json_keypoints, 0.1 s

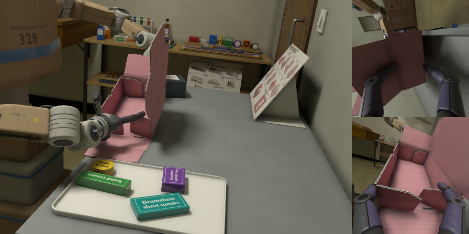R 410 -92 839, 9 99 -10, 97 -6 25, 119, tips 0 -66 146, 0 69 145. L 418 147 882, 8 -94 -32, 13 33 -94, 54, tips 0 36 146, 0 -35 147. Base. Camera 708 -1078 1212, -12 93 -33, 98 17 10
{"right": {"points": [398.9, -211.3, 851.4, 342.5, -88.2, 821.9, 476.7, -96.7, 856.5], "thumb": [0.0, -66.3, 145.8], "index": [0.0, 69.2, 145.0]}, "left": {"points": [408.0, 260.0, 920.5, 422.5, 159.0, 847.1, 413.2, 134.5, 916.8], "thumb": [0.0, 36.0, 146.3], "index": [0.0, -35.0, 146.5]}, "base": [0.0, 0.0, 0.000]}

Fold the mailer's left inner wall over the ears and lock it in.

{"right": {"points": [399.5, -209.6, 846.1, 348.2, -87.0, 819.9, 470.7, -94.3, 847.6], "thumb": [0.0, -64.1, 146.3], "index": [0.0, 63.5, 147.0]}, "left": {"points": [407.4, 248.9, 923.4, 422.7, 151.8, 844.4, 413.4, 123.2, 915.8], "thumb": [0.0, 35.9, 146.3], "index": [0.0, -38.6, 147.6]}, "base": [0.0, -0.1, 0.000]}
